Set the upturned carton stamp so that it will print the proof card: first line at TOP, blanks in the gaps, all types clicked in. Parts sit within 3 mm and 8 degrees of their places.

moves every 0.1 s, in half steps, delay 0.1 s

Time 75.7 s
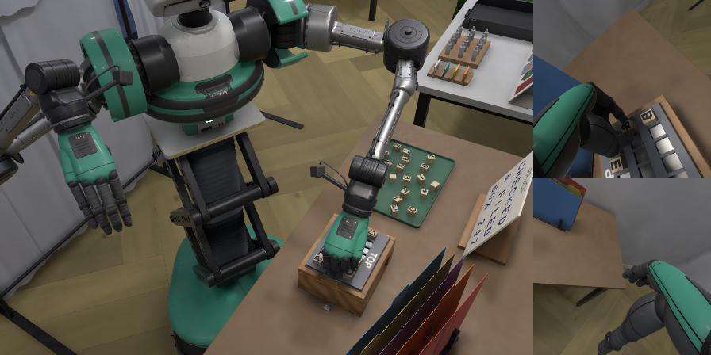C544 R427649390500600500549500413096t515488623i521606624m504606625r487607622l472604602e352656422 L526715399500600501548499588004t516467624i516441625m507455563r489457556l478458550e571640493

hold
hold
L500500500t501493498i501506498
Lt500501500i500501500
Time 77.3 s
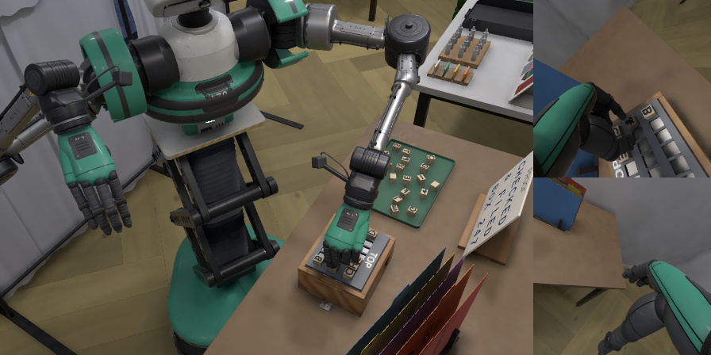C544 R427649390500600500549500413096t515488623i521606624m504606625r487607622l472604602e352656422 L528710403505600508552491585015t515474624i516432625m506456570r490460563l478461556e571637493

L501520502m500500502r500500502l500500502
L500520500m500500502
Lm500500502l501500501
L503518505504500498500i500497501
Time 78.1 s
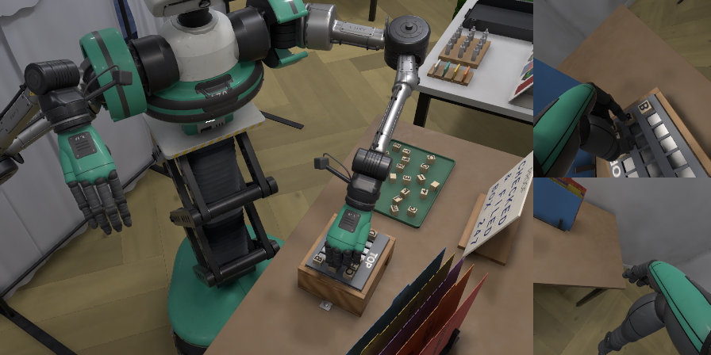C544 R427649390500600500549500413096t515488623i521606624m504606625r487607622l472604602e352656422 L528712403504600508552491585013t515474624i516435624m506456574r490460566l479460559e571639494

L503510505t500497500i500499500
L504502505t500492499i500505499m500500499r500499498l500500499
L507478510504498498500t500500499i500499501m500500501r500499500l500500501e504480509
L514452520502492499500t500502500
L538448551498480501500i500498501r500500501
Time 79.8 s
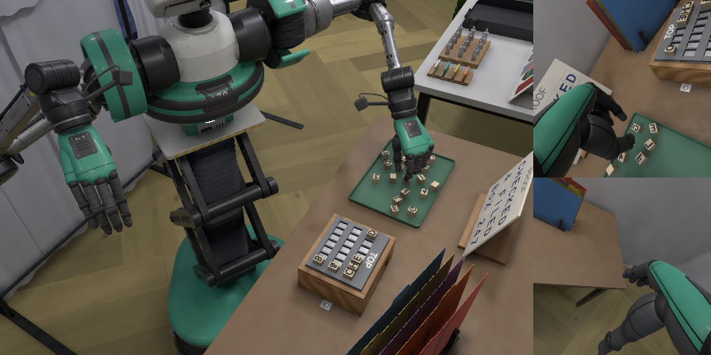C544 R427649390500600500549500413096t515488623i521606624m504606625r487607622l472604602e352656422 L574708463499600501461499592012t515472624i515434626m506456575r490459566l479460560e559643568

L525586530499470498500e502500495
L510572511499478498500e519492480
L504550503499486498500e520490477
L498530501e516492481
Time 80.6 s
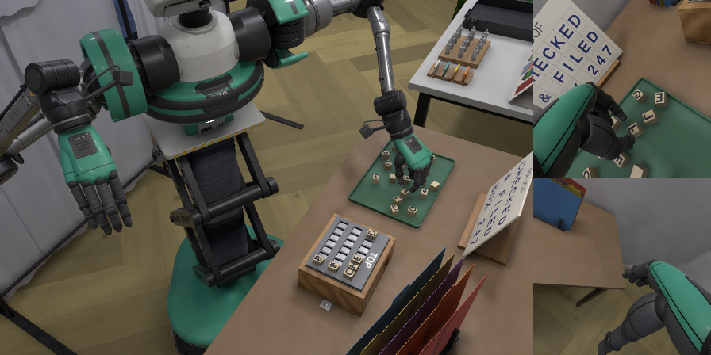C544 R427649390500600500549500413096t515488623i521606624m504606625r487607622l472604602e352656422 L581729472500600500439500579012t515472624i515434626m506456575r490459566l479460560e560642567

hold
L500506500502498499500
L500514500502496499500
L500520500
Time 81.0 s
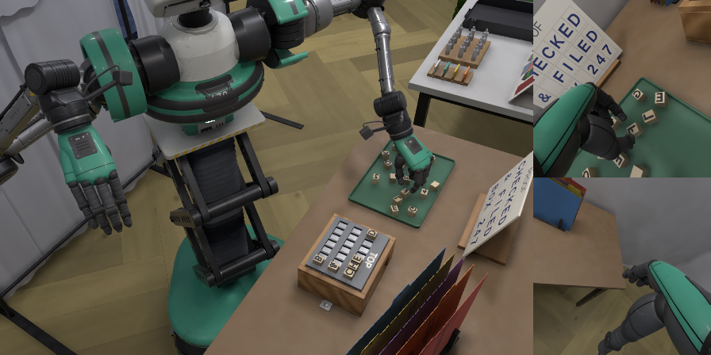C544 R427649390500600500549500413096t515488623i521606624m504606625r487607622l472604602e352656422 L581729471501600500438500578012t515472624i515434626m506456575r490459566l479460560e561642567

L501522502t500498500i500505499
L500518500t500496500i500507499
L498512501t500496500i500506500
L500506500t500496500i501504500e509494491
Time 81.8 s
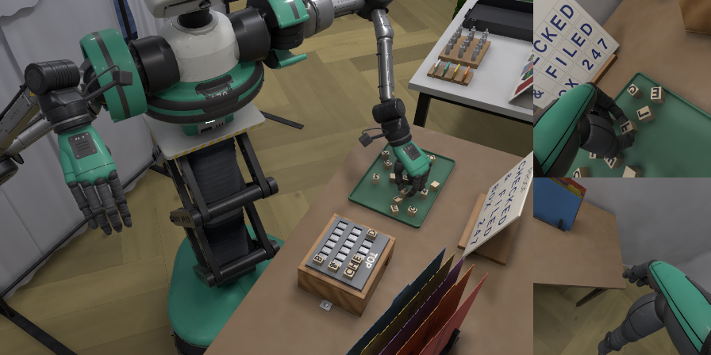C544 R427649390500600500549500413096t515488623i521606624m504606625r487607622l472604602e352656422 L581734471501600500437500578005t515469624i516442625m506456574r490459566l479460559e563641564

Lt501486496m500500497r500500497l501500497
Lm500500497r500500497l501499498
L500494500m500500497l501499498
L500484500m500500497r500500497l500500498
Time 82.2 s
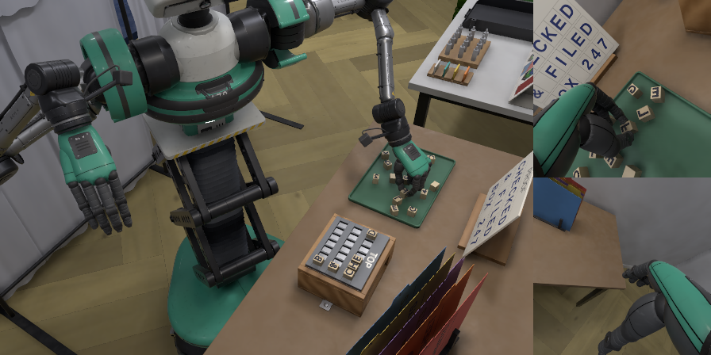C544 R427649390500600500549500413096t515488623i521606624m504606625r487607622l472604602e352656422 L581734471501600500437500578004t515468624i516442625m507456570r490459562l479460556e563641564

L498462501501504502500t502487496m500500497l500500498
L497438499501510502500m500500497r500499497l500500498
L490410489502522504500
L480392476501534506500m500500497r500499498l500499498
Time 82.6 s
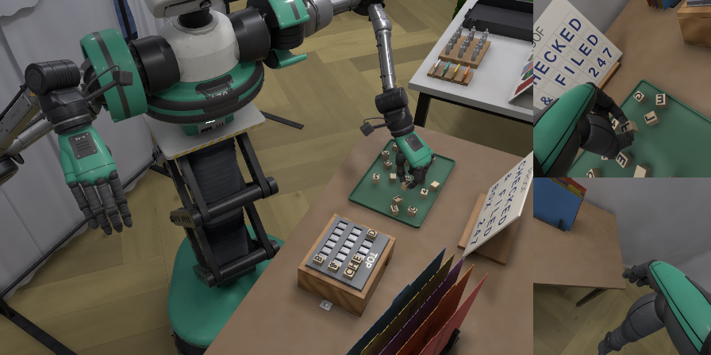C544 R427649390500600500549500413096t515488623i521606624m504606625r487607622l472604602e352656422 L580724471500600501441499581004t515468624i516442625m507456567r490459559l479460553e560640567

L461400450501542506500
L442422426502546508500m500500497r500499498
L429450408503550507500
L425470399503550507500
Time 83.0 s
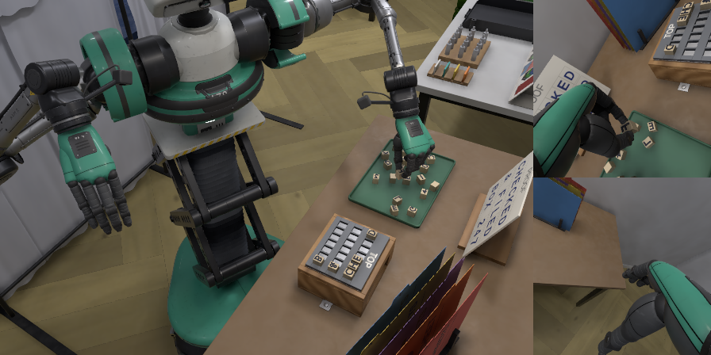C544 R427649390500600500549500413096t515488623i521606624m504606625r487607622l472604602e352656422 L571705459495600502469496595004t515468624i516442625m507456563r490458557l478459552e561638566

L421484396504550509500
L421492396504552509500
L419496397505550506500e538502366
L419498397505548506500
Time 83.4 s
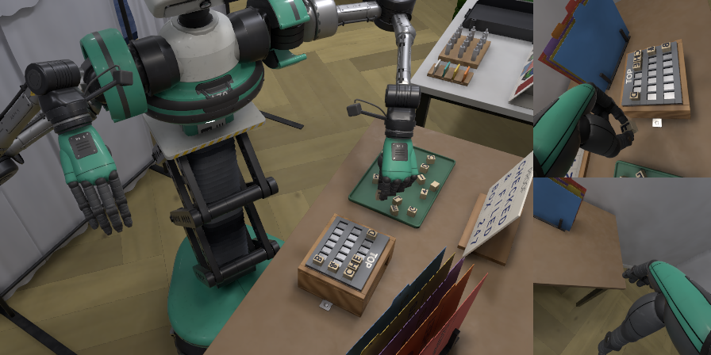C544 R427649390500600500549500413096t515488623i521606624m504606625r487607622l472604602e352656422 L554702437491599509507492599004t515468624i516442625m507456563r490458556l478459551e573640543

L419496397504548505500
L420498398504544505500
L431508411504536503500
L445522431504528503500e478514404
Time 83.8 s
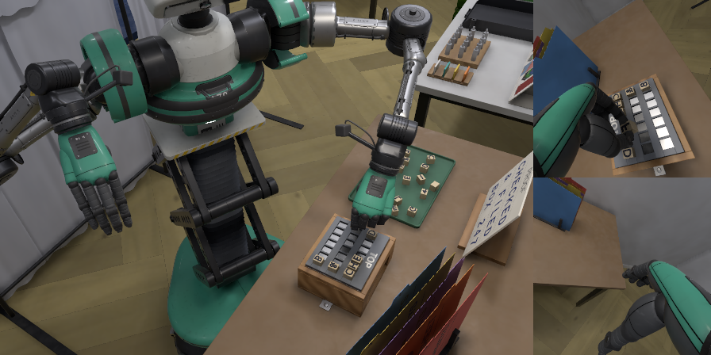C544 R427649390500600500549500413096t515488623i521606624m504606625r487607622l472604602e352656422 L537702415492598516540488591004t515468624i516442625m507456563r490458556l478459551e576641513

L468532460501520502500e482512440
L488534484500512500500
L501526497500506500500
L503516501
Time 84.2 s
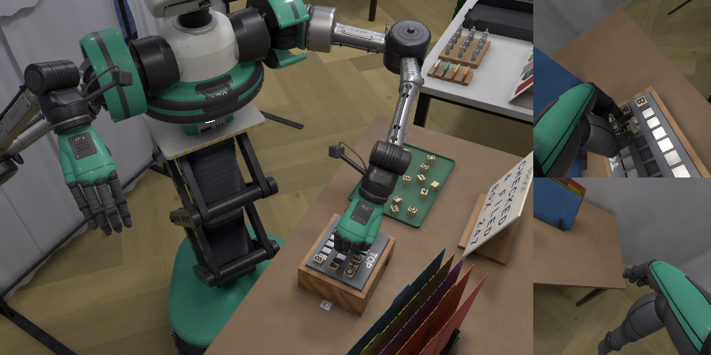C544 R427649390500600500549500413096t515488623i521606624m504606625r487607622l472604602e352656422 L531708408494598519552487584004t515468624i516442625m507456563r490458556l478459551e572643498

L500506500498500501500
hold
hold
L501500502
hold
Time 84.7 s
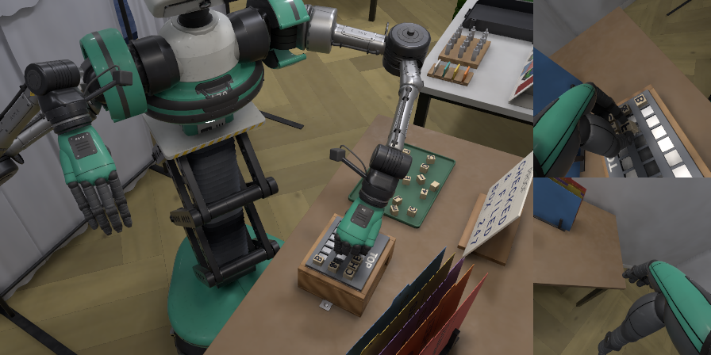C544 R427649390500600500549500413096t515488623i521606624m504606625r487607622l472604602e352656422 L531710408493598519553488584004t515468624i516442625m507456563r490458556l478459551e572645497

hold
L500508500501502502500
L498516501500506504500
L498518501
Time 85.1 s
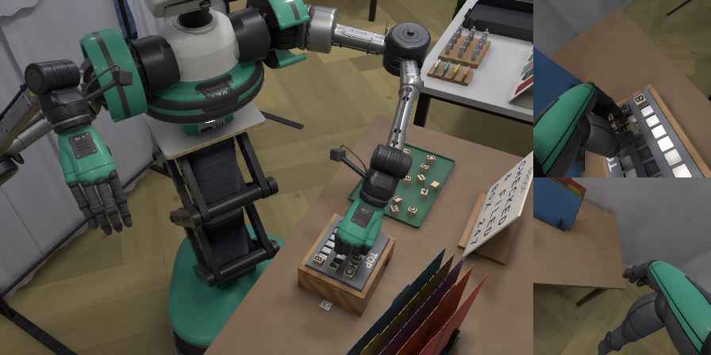C544 R427649390500600500549500413096t515488623i521606624m504606625r487607622l472604602e352656422 L531710408493598519553488584004t515468624i516442625m507456563r490458556l478459551e572645497

L500514500
L501510497
L501508497
L500504496499500498500
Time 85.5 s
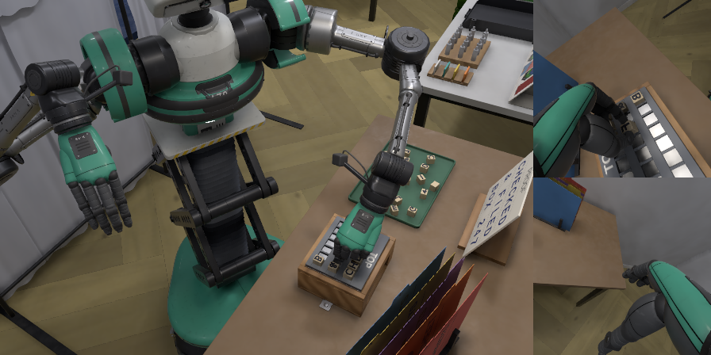C544 R427649390500600500549500413096t515488623i521606624m504606625r487607622l472604602e352656422 L531714408492598519555489583004t515468624i516442625m507456563r490458556l478459551e572647497

L500502496495500498500
L501502502487500495500
L499504507479500492500
L495504509478500491500
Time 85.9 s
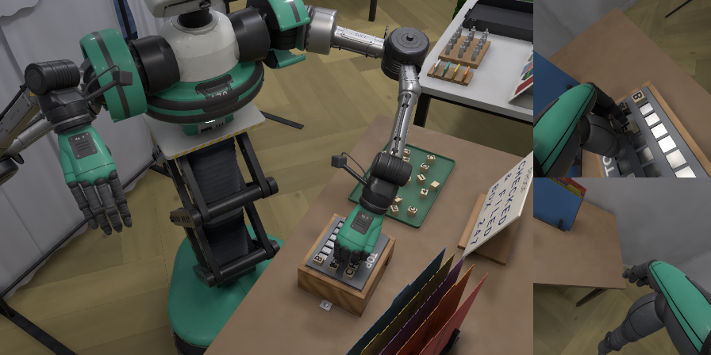C544 R427649390500600500549500413096t515488623i521606624m504606625r487607622l472604602e352656422 L531715407494599515555491583004t516468624i516442625m507456563r490458556l478459551e572647498

L495504509480500492500
L498502505487500495500
hold
hold
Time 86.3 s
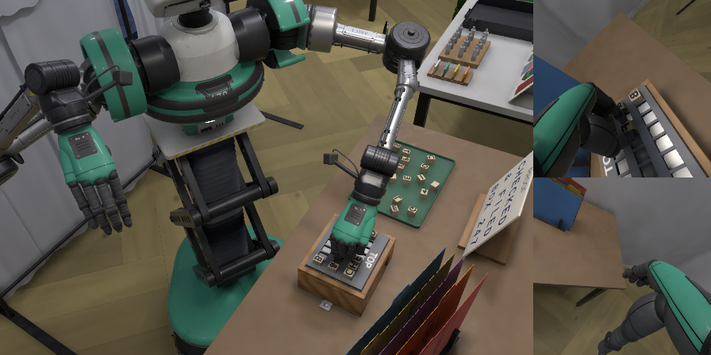C544 R427649390500600500549500413096t515488623i521606624m504606625r487607622l472604602e352656422 L531715408499600501555500584004t516468624i516442625m507456563r490458556l478459551e574647504

L500500500t501490497i501508498r500499500
L500502500t500496499i500503499
Lt500501500i500500499r500501500
Lt500502500i500499499r500501500
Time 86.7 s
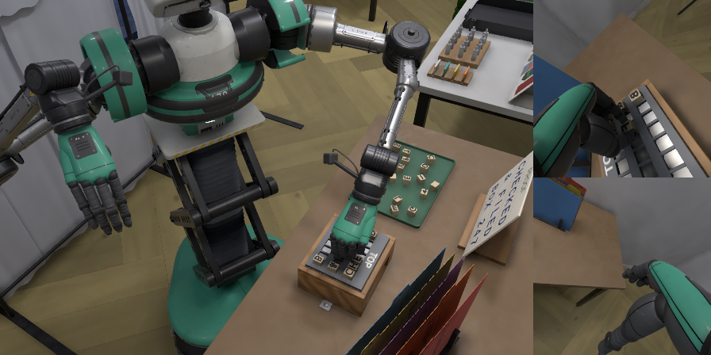C544 R427649390500600500549500413096t515488623i521606624m504606625r487607622l472604602e352656422 L531715408499600500555500584004t516468624i516441625m507456563r490457556l478459551e574647504

L500500500t500502500i500498500
L500496500t500502500i500498500
L500488500t500504500i500494500m500500502r500500501l500501501
L500482500502500499500m500503504r500502503l500501504
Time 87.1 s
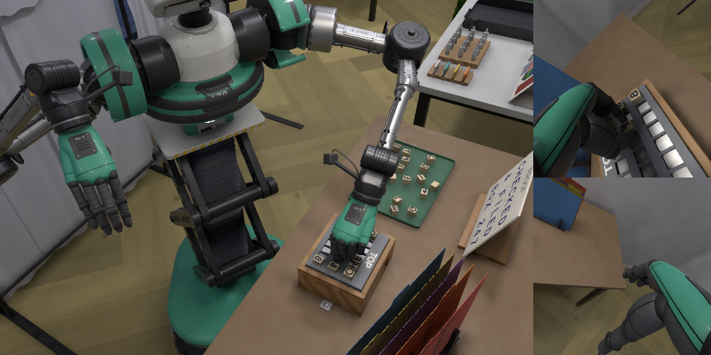C544 R427649390500600500549500413096t515488623i521606624m504606625r487607622l472604602e352656422 L531715408499600501555500584008t516471624i516439625m507456563r490458556l478459552e574647504

L501478502507498497500i499495501m500501507r500501506l500501503e501480493
L503476505510496493500t499501500m500500506r500501504l501502503
L511484515511496490500m500500503r500500503l501502503
L520494524510498493500m500500502r500500502l501501503
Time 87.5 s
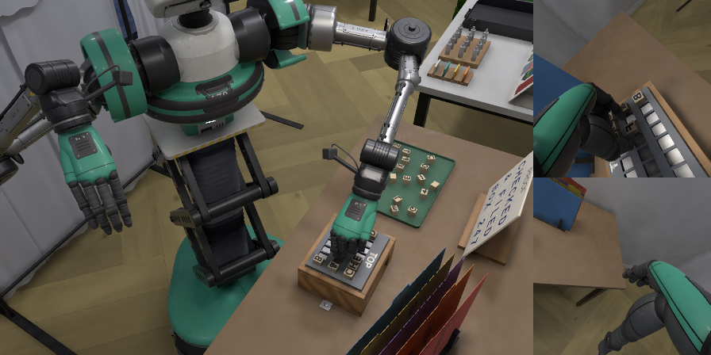C544 R427649390500600500549500413096t515488623i521606624m504606625r487607622l472604602e352656422 L531711409502600504553495584014t516474624i515433625m507457569r491460561l478460555e574644503

L516506519505498496500m499500502
L505514506r500500502l500500502
L500520500502500499500m500500502r500500502
L501520502i500499500m500500502l500500501
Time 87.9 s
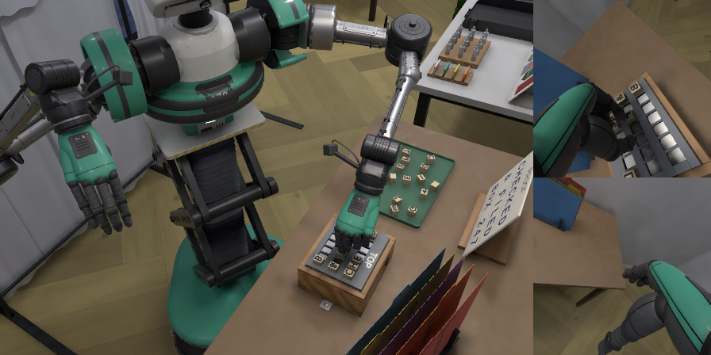C544 R427649390500600500549500413096t515488623i521606624m504606625r487607622l472604602e352656422 L534712412505600508552490585014t515474624i515433625m506457571r491460564l479461558e575643505

L502520504r499500502l500499501
Li500496501m500499502
L503518505
Li499495501
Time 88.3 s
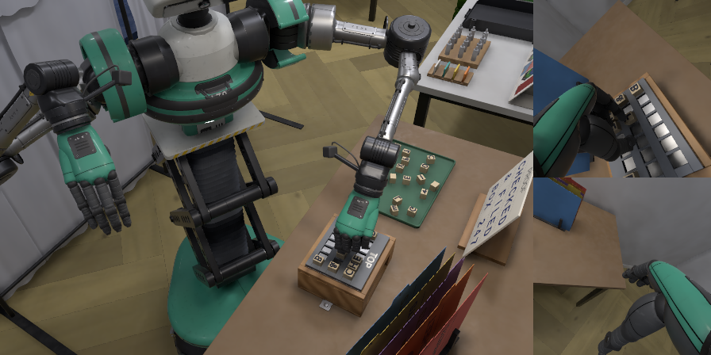C544 R427649390500600500549500413096t515488623i521606624m504606625r487607622l472604602e352656422 L534712412505600508552491585013t515474624i515435624m506457573r490460566l479461560e574644504

L503516505t500501500i499493501
L503512505i499493502
L503502505i499492502
L504478509
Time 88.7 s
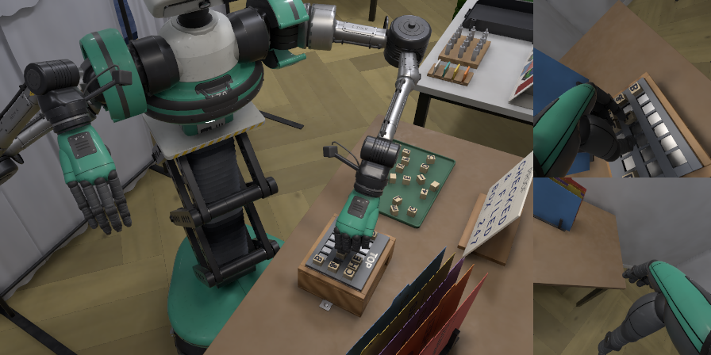C544 R427649390500600500549500413096t515488623i521606624m504606625r487607622l472604602e352656422 L534712412505600508552491585015t515475624i515433624m506457574r490460566l479461560e574644505

L511454519502498499500
L530450552498494501500i500501500
L550466589498490501500i500503499
L562486610496486502500i500504499
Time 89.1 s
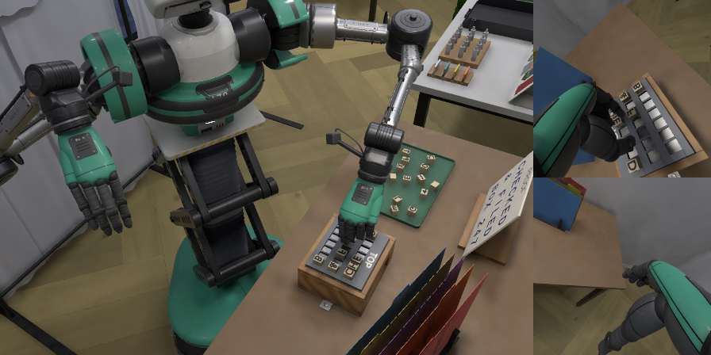C544 R427649389500600500549500413096t515488623i521606624m504606625r487607622l472604602e352656422 L537705417505600508550490586018t515475624i514427626m506457574r490460566l479461560e576642512

L565498617496486502500
L565502617499486503500i500501500
L564502616499484503500
L566504615496484502500
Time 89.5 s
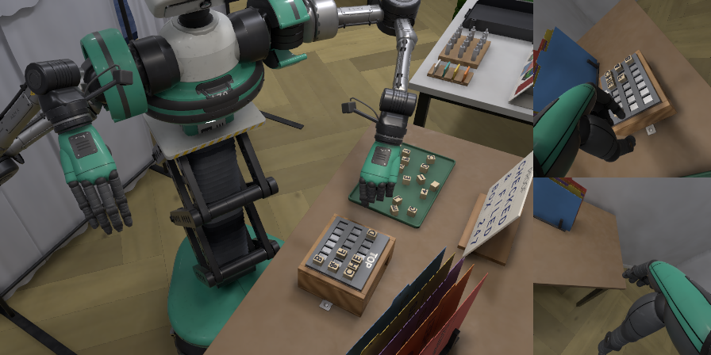C544 R427649390500600500549500413096t515488623i521606624m504606625r487607622l472604602e352656422 L550703441503600506541493591017t515475624i515430625m506457574r490460566l479461560e574640541

L567506617496484502500e436490621
L565512617498484501500e427496611
L563520614496484502500e424498592
L561540604496484502500e431498573
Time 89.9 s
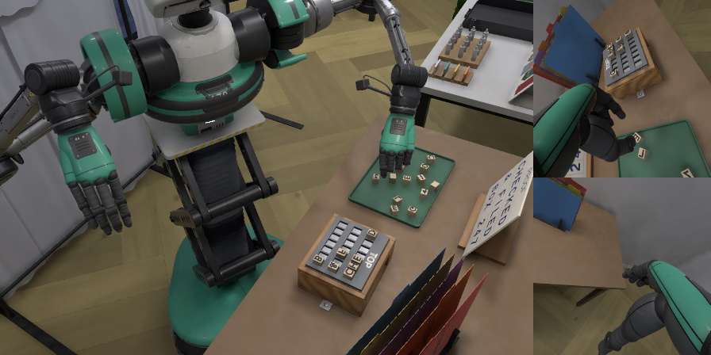C544 R427649390500600500549500413096t515488623i521606624m504606625r487607622l472604602e352656422 L564704466502600503530497595017t515475624i515430625m506457574r490460566l479461560e560638568

L552562590498486501500e449502547
L536578561498488501500
L520582533498490501500
L509570514500492500500
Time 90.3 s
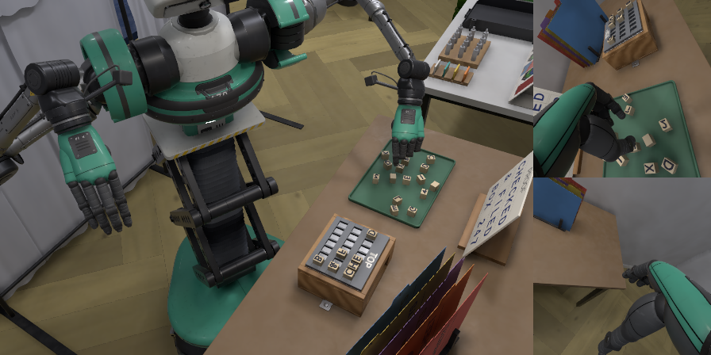C544 R427649390500600500549500413096t515488623i521606624m504606625r487607622l472604602e352656422 L574716484501600500520500598017t515475624i515430625m506457574r490460566l479461560e549638579

L504548503
L500528500
L497514499
hold
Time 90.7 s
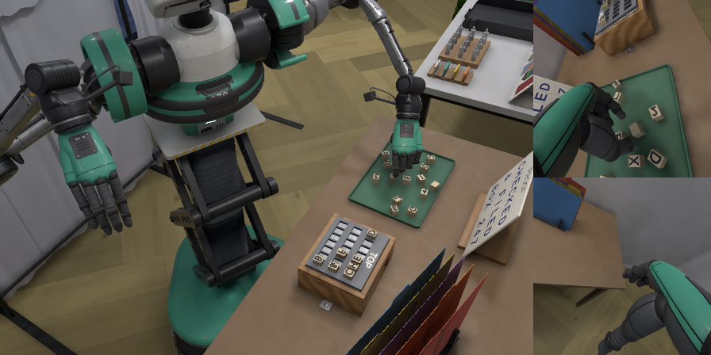C544 R427649390500600500549500413096t515488623i521606624m504606625r487607622l472604602e352656422 L575728486500600500516500599017t515475624i515430625m506457574r490460566l479461560e552639576

hold
L502500499
hold
hold
L500506500498498501500
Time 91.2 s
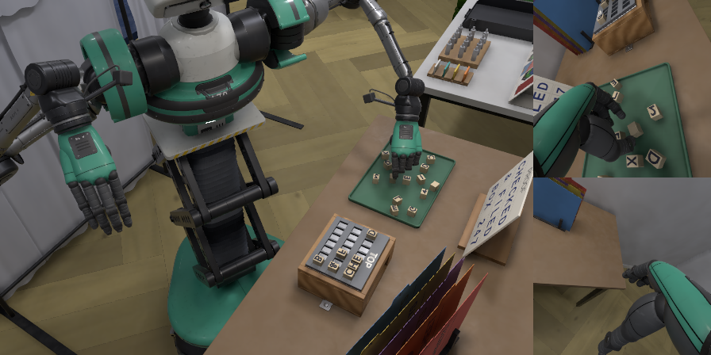C544 R427649390500600500549500413096t515488623i521606624m504606625r487607622l472604602e352656422 L575729486501600500516500599017t515475624i515430625m506457574r490460566l479461560e552639576

L502514499498496501500
L502520499
L500522500t500498500i500503500
L500518500t500493500i500505500
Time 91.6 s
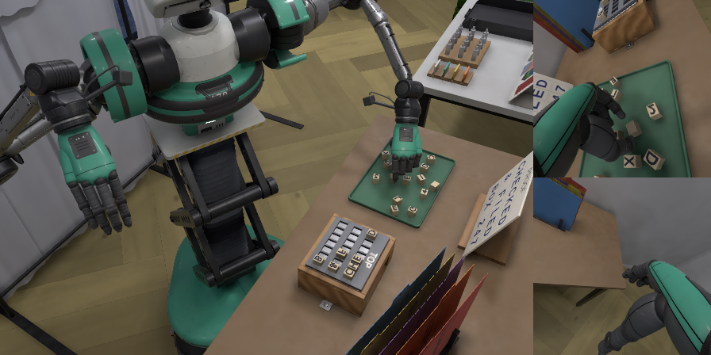C544 R427649390500600500549500413096t515488623i521606624m504606625r487607622l472604602e352656422 L576731486500600499515501599017t515475624i515430625m506457574r490460566l479461560e553639575

L500514500t500496500i500505500
Lt500496500i500505500
L500502500t500497500i500505500
Li500505500
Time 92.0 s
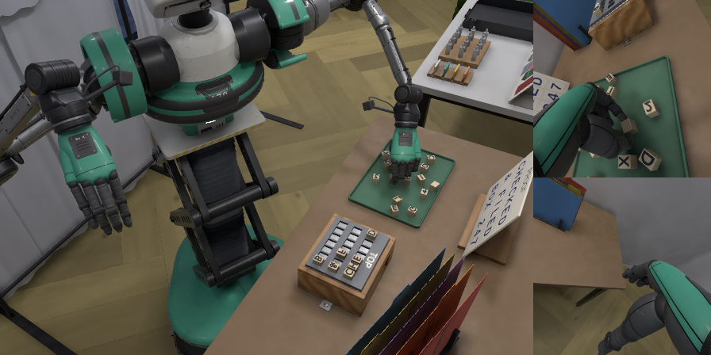C544 R427649390500600500549500413096t515488623i521606624m504606625r487607622l472604602e352656422 L576734486500600499515501599009t515471624i515435626m506457574r490460566l479461560e555640574

Lt501500500i500502500
Lt500495499i501507498m500500499r500500499l500500499
Lt501489497i502512496m500500497r500500497l501500497
Lt501486496i502514495
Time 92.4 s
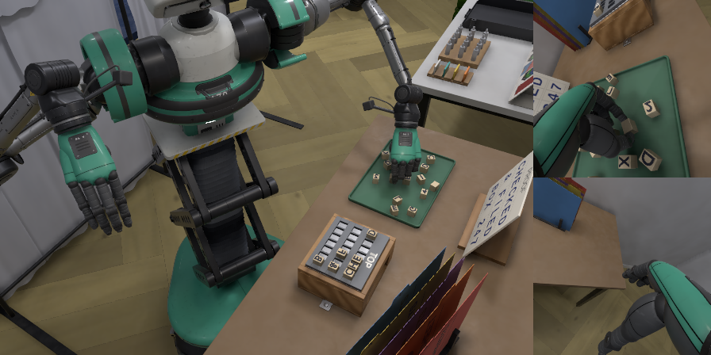C544 R427649390500600500549500413096t515488623i521606624m504606625r487607622l472604602e352656422 L576734486500600499515501599008t515470624i515438626m506457574r490460566l478461560e555640574

L498494501m500500497r500500497l501499497
L498482501t501485496i502514496m500500497r500500497l501500497
L499456498501496502500m500500497l500500498
L501430493501490502500m500500497r500500497l500500498e475490523
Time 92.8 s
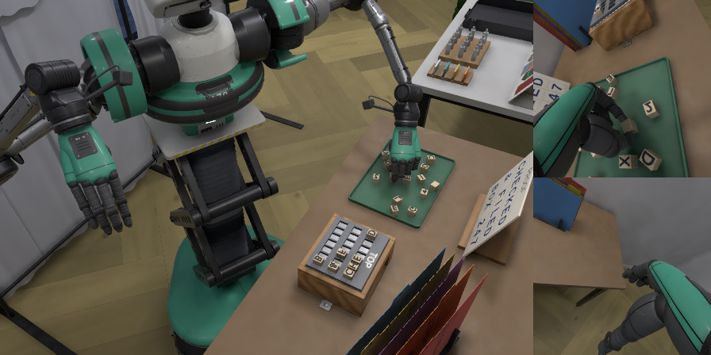C544 R427649390500600500549500413096t515488623i521606624m504606625r487607622l472604602e352656422 L575733486500600499515501599006t515469624i515439625m507456570r490460562l479460556e554639575

L503406474504480503500e482486518
L505394451504472505500t501489497i502512496m500500497r500499497l500499498e500488500
L508408419504466505500t501490497i502510496m500500497r500499497l500499498e531496472
L508434392504462505500t501491497i502509497m500500497l500499498
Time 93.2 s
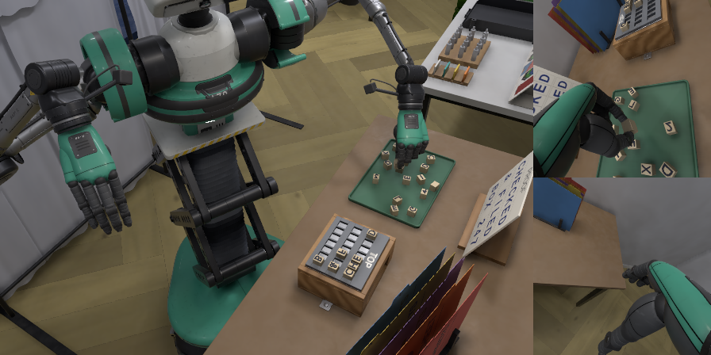C544 R427649390500600500549500413096t515488623i521606624m504606625r487607622l472604602e352656422 L576714481498600501501499600006t515469624i515439626m507456567r490460559l479460554e551637577

L495456374503460507500t501492498i501508498m500500497r500499498
L480472370502458508500t501488497i501511497m500499498l500499499
L463482371501458506500t502486496i502514495r500498499
L449490376501458506500
